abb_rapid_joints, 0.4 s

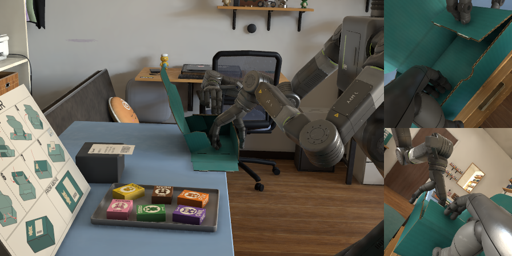R joints 35 21 -14 75 101 -86 -74, 478 -106 935, 0 65 -76, 0 76 65, 60, tips 15 9 124, 24 85 125, 6 84 124, -10 40 66, -21 40 59. L joints 41 24 -53 111 28 -90 44, 434 48 881, -10 2 -99, -96 27 10, 60, tips 15 -7 125, 21 -80 126, 4 -82 125, -12 -79 123, -28 -83 110. Torso joints 325. Base. Camera 517 1486 1341, 2 -96 -27, -100 -3 3
T_ROB_R: MoveAbsJ [34.6,21.0,-14.2,74.9,101.3,-85.9,-74.5], vmax, fine, tool0;
T_ROB_R: g_MoveTo 60.5;
T_ROB_R: Set_thumb [15.4,8.7,124.4];
T_ROB_R: Set_index [23.9,84.6,125.5];
T_ROB_R: Set_middle [6.3,83.7,124.4];
T_ROB_R: Set_ring [-10.0,40.0,65.6];
T_ROB_R: Set_little [-21.2,39.5,59.1];
T_ROB_L: MoveAbsJ [41.3,24.0,-52.8,110.7,28.0,-89.6,43.5], vmax, fine, tool0;
T_ROB_L: g_MoveTo 59.6;
T_ROB_L: Set_thumb [15.2,-6.6,124.5];
T_ROB_L: Set_index [20.9,-80.0,125.8];
T_ROB_L: Set_middle [4.1,-82.2,125.2];
T_ROB_L: Set_ring [-12.3,-78.5,122.8];
T_ROB_L: Set_little [-28.4,-83.4,110.5];
Set_torso [325.0];
Set_base [0.0,0.0,0.0];

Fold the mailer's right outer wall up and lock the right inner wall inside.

T_ROB_R: MoveAbsJ [34.6,20.9,-14.6,74.8,100.8,-85.9,-74.4], vmax, fine, tool0;
T_ROB_R: g_MoveTo 61.5;
T_ROB_R: Set_thumb [15.5,8.6,124.4];
T_ROB_R: Set_index [24.0,84.3,125.5];
T_ROB_R: Set_middle [5.7,85.3,126.2];
T_ROB_R: Set_ring [-10.0,40.0,65.3];
T_ROB_R: Set_little [-21.8,39.5,59.2];
T_ROB_L: MoveAbsJ [41.3,24.2,-52.8,111.7,29.4,-92.1,43.6], vmax, fine, tool0;
T_ROB_L: g_MoveTo 83.8;
T_ROB_L: Set_thumb [15.3,2.5,124.6];
T_ROB_L: Set_index [20.9,-100.9,124.3];
T_ROB_L: Set_middle [4.1,-100.1,124.9];
T_ROB_L: Set_ring [-12.3,-96.9,121.9];
T_ROB_L: Set_little [-27.6,-96.4,106.3];
Set_base [0.1,-0.1,0.0];
